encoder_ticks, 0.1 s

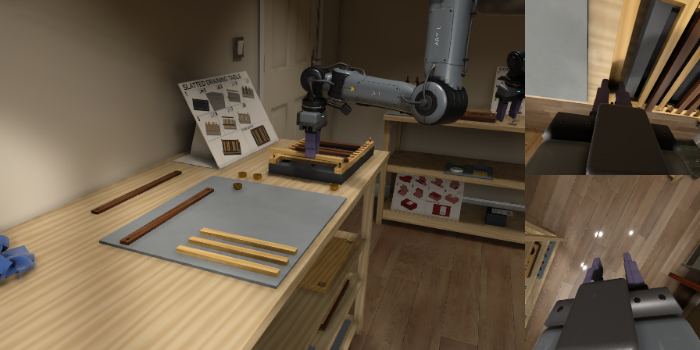R joints -14 8 10 114 -5 -83 3, 408 -378 143, 29 -20 -94, -11 -98 18, 40. L joints -11 1 18 108 29 -98 -2, 329 405 100, 1 1 -100, 70 -71 0, 16. Torso joints 668. Base. Camera -825 956 469, 89 -31 -32, -33 -94 0
1889,2140,2163,3347,1997,1101,2080,40,1921,2056,2256,3274,2374,935,2028,16,668,0,0,2048

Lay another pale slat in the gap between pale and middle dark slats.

1889,2140,2164,3347,1996,1101,2079,40,1968,2074,2180,3233,2379,932,2092,11,668,0,0,2048
